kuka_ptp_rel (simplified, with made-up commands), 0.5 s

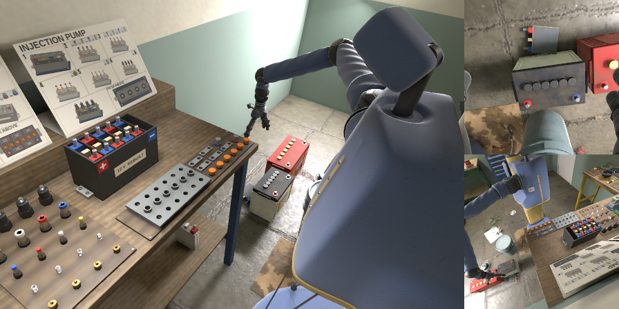R joints 94 74 -129 73 -57 11 -159, 613 -850 524, -1 0 -100, -33 -94 1, 152, tips 0 -92 176, 15 90 178, -15 90 178. Torso joints 511. Base. Camera 167 704 1565, 28 -74 -61, -91 -41 9

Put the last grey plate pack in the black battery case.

PTP_REL {A1 0.64, A2 0.20, A3 -0.15, A4 0.34, A5 -0.45, A6 -0.15, A7 0.00}
SET_torso({t1 -47.7})
